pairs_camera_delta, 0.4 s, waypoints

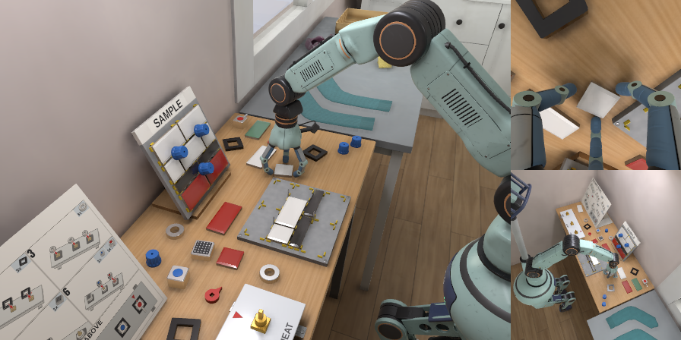R 83 -6 1193, 1 80 60, -16 59 -79, 66, tips 0 -40 144, 36 20 144, -36 21 144. Base. Camera 732, -1 -79 -61

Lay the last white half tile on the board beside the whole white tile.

position x=+0 y=+4 z=+3 rotation rx=+0.1 ry=+0.1 rz=-0.1 grip=-31 thumb thumb_x=+0 thumb_y=+10 thumb_z=-3 index index_x=-14 index_y=-8 index_z=-4 middle middle_x=+14 middle_y=-9 middle_z=-4
